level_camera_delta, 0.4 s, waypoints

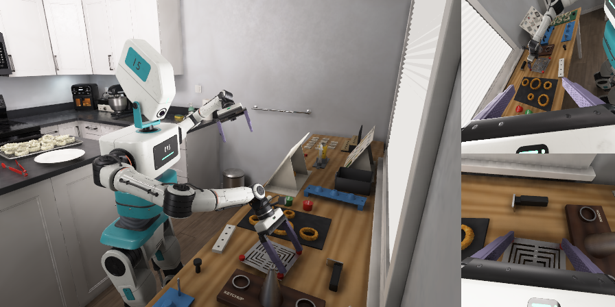R 208 661 816, 49 80 -35, -58 0 -81, 128. L 31 337 1304, 22 59 -78, -93 37 1, 128. Base. Camera 1566, 0 32 95, 100 0 0

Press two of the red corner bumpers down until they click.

R499521500500500502501 L502501499500500500500 B500500500
